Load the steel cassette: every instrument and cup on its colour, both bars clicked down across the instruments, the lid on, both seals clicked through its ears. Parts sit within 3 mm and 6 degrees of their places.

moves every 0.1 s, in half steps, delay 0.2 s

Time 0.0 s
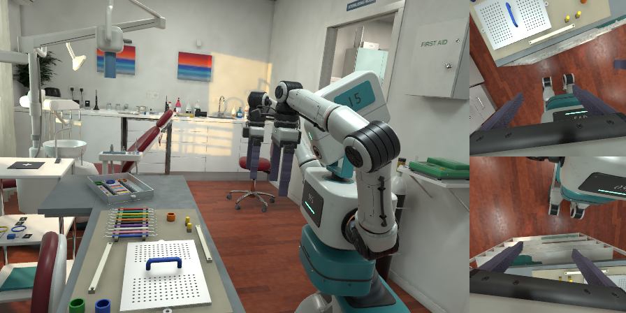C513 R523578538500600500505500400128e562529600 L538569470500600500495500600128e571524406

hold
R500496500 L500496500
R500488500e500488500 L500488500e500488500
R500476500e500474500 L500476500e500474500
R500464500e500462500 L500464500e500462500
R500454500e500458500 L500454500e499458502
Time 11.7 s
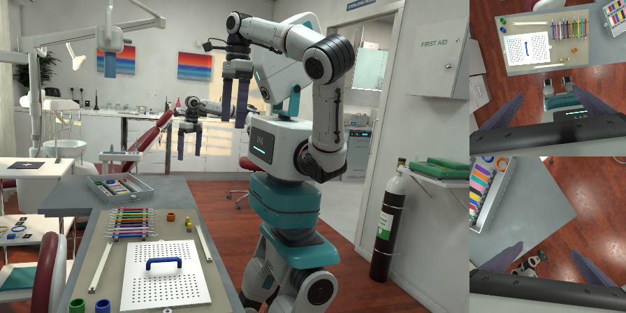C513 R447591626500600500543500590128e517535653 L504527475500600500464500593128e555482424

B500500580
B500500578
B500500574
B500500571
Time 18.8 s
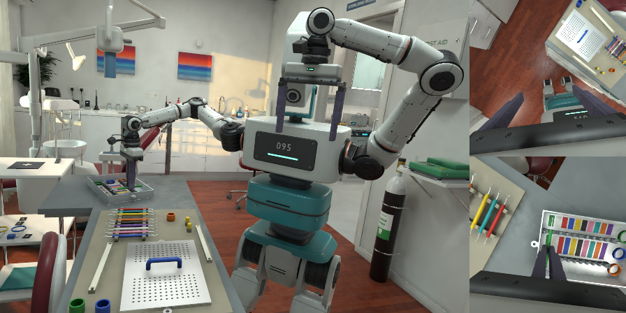C513 R403614566500600500437500578008e463528609 L547527450500600500414500551128e619482442

hold
hold
R498512499
R497526498
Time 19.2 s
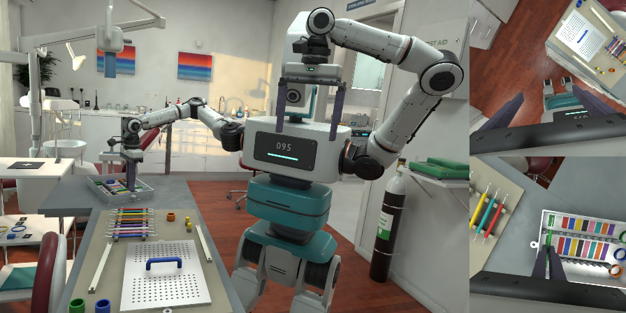C513 R403614567499600500437499578008e463528609 L547527450500600500414500551128e619482442

R497532501
R500526500500498500500
R500518500
R500508500500500500510
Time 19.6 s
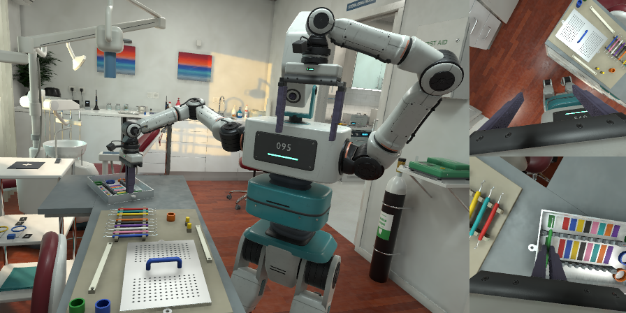C513 R403620567500600500437500578008e461529608 L547527450500600500414500551128e619482442

R500504500500500500503
hold
hold
hold
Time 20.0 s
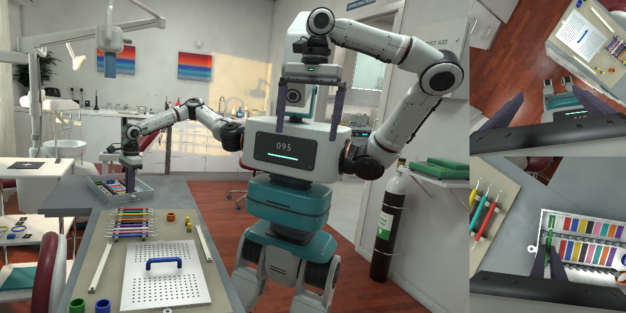C513 R403621566500600500437500578018e461529607 L547527450500600500414500551128e619482442

hold
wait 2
R500484500
R501464498
R507442485500504500500e509498505
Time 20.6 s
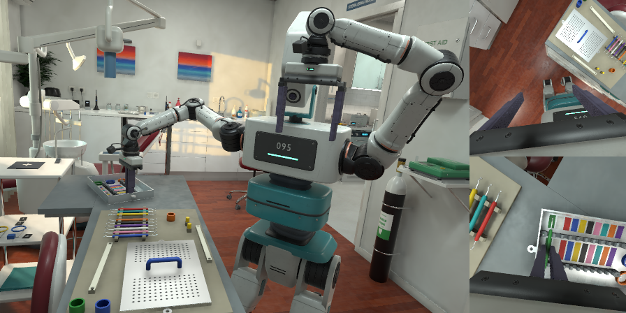C513 R403621566500600500437500577011e461529608 L547527450500600500414500551128e619482442

R513432468500506500500
R519450439500510500500
R527480413501514498504
R533496400499516497500
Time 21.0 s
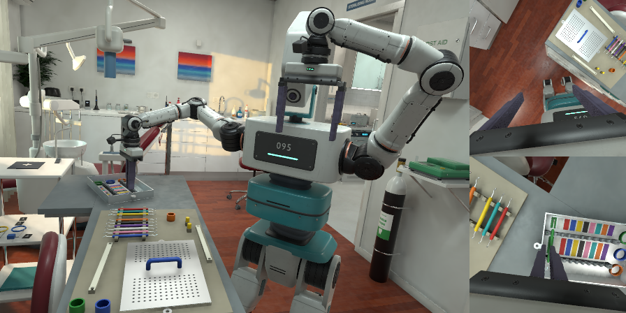C513 R404608561499600500439499580011e462528608 L547527450500600500414500551128e619482442

R534500399498516499500
R534500399500516500500
R534500399500516500500
R534500399498516499500
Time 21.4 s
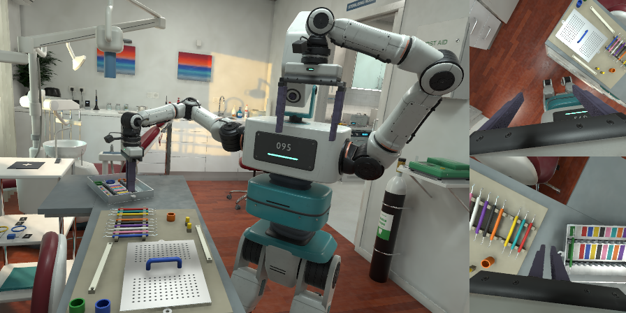C513 R411607540500600500449499586015e451531601 L547527450500600500414500551128e619482442

R534500399498516499500
R534498399498516499500
R533500400500516500500
R533500400500516500500
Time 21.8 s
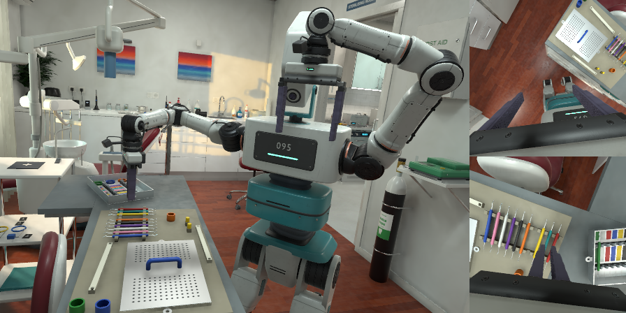C513 R419607518500600500460500592015e439541588 L547527450500600500414500551128e619482442

R533502400498516499500
R527514413498514499500
R523526432500510500500e482532430
R515530460499506502500
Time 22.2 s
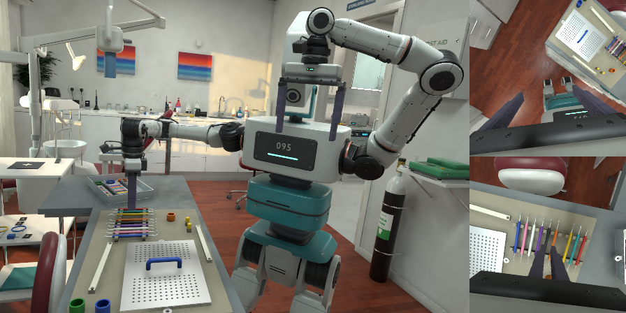C513 R426608494500600500472500596015e430554568 L547527450500600500414500551128e619482442

R505526484
R501520498
R500512500
hold
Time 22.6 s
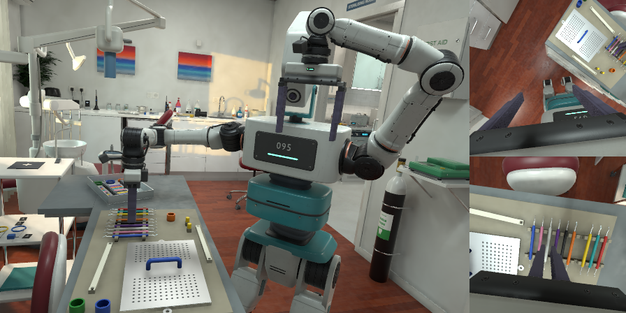C513 R428613489500600500475500597015e429556563 L547527450500600500414500551128e619482442

hold
hold
R500512500
R500524500
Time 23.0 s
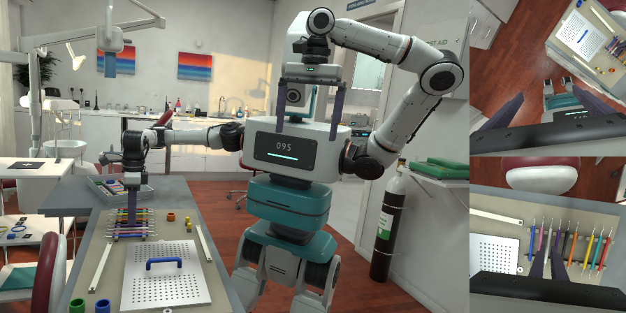C513 R428614489500600500475500597015e429556564 L547527450500600500414500551128e619482442

R499526502
R497522501
R500514500
R501508498
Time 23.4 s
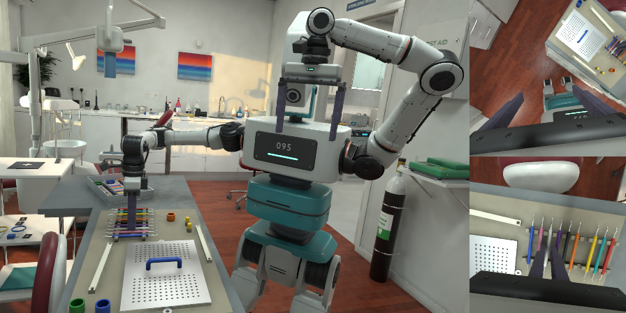C513 R428619489500600500475500597015e429557564 L547527450500600500414500551128e619482442

hold
hold
R499500502501500498486
hold
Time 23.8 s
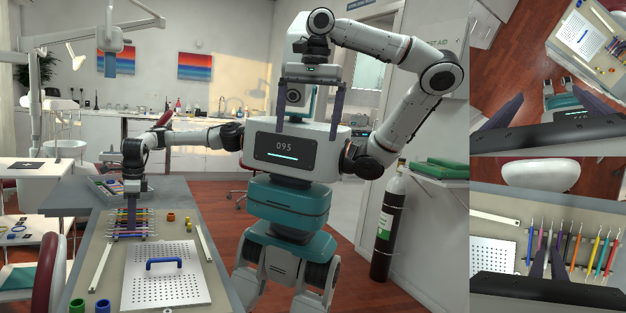C513 R428620489500600500475500597015e429558564 L547527450500600500414500551128e619482442

hold
hold
hold
hold
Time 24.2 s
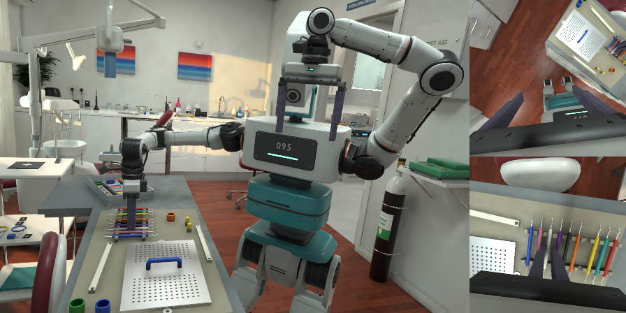C513 R428620489500600500475500597008e429558564 L547527450500600500414500551128e619482442

R500496500
R500482500
R501464503
R494442517500498500500
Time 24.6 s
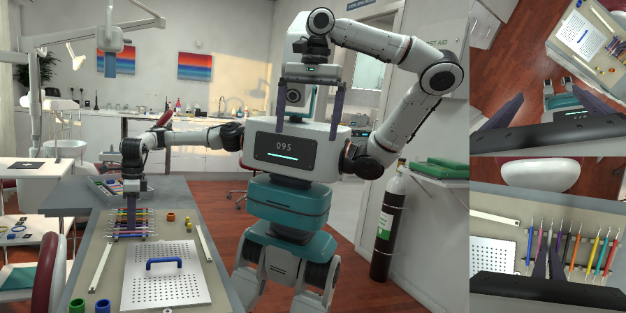C513 R428619489500600500475500597008e429557564 L547527450500600500414500551128e619482442

R487432537500494500500
R476452565500490500500
R467482592500486500500
R464496602500484500500
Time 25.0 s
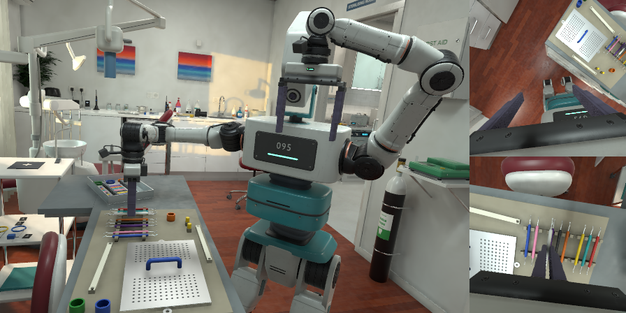C513 R425607497500600500471500596008e431551571 L547527450500600500414500551128e619482442

R464498605500484500500
R464500605503486499500e554446577
R464500605503486499500
R464500602500484500500
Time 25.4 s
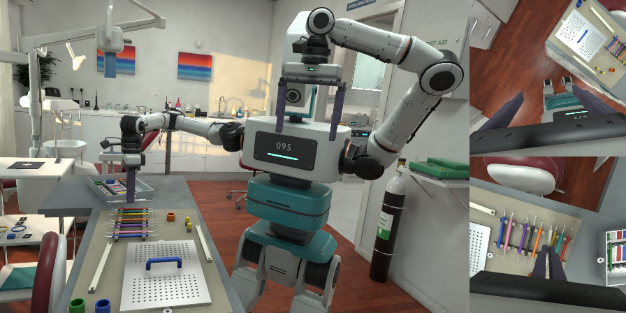C513 R417606520500600500460500592008e441538591 L547527450500600500414500551128e619482441

R462500604500484500500
R462500604502484501500
R462500604502484501500e548480536
R465500603500484500500e542488531
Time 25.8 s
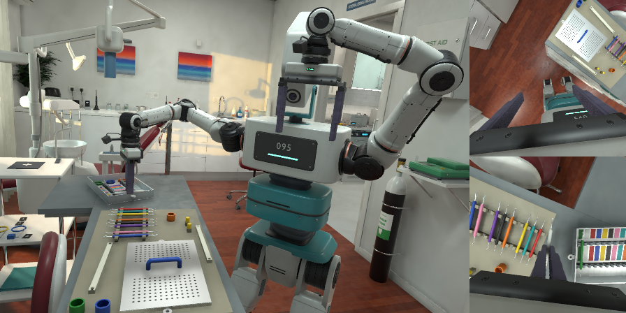C513 R408606545500600500448500585008e454529602 L547527450500600500414500551128e619482442

R465502600500484500500e537492525
R467512592502486501500e524494515
R472524577502488501500e515498509
R484530546e506504506
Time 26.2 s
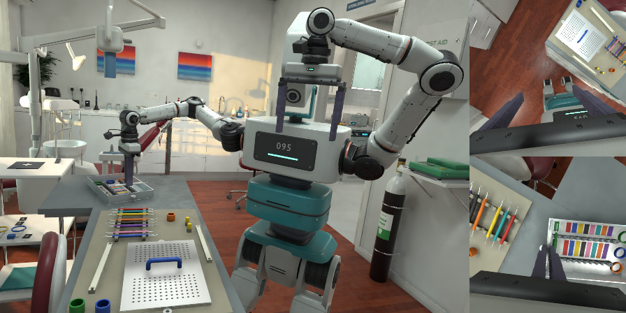C513 R402607564500600499440501580008e462527608 L547527450500600500414500551128e619482442

R493528519502498501500
R498520503
R500512500
hold
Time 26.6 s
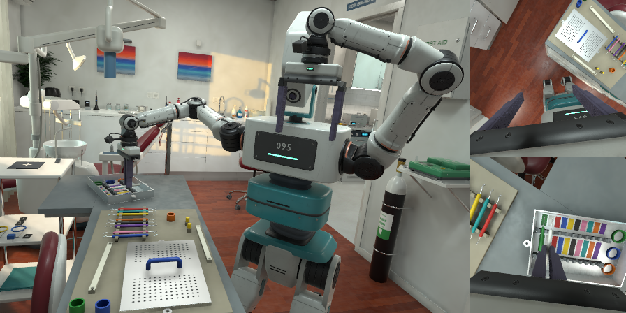C513 R399613570500600500437500578008e462528608 L547527450500600500414500551128e619482442

hold
hold
R501514498
R501528498
R500532500
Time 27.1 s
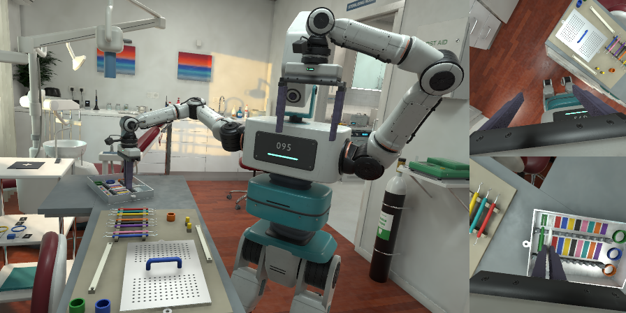C513 R400615570500600500438500578008e462528608 L547527450500600500414500551128e619482442

R499526502
R500516500
R500510500500498500510
R500504500500498500503
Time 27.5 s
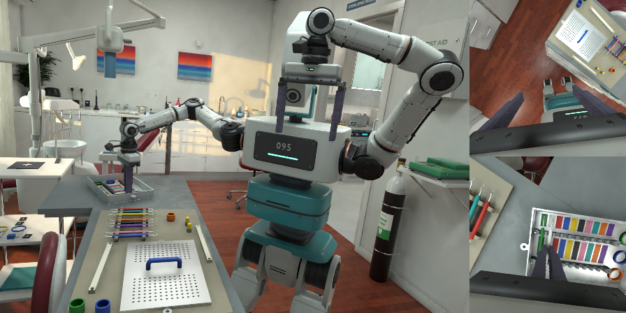C513 R400620570500600500438500578008e460529607 L547527450500600500414500551128e619482442

hold
hold
hold
hold
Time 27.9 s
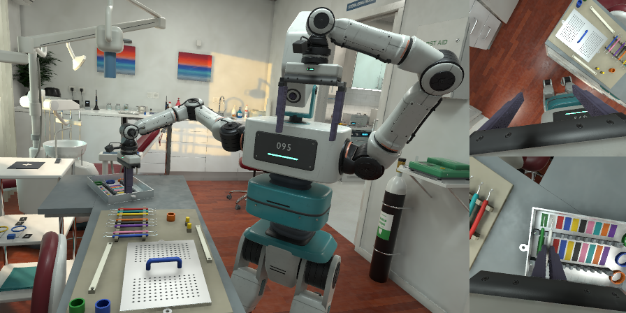C513 R400621570500600500437500578011e460529607 L547527450500600500414500551128e619482442

hold
R500486500
R501466498500502500500
R507442488500504500500
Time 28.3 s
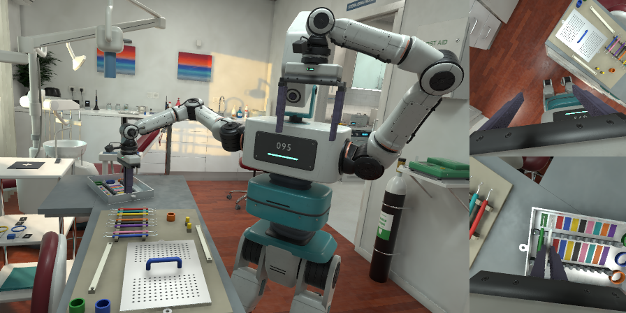C513 R400620570500600500437500578011e460529607 L547527450500600500414500551128e619482442

R515430472500508500500e511492505
R526450443500516500500e500500500
R534478418500524500504
R541496406500528500500
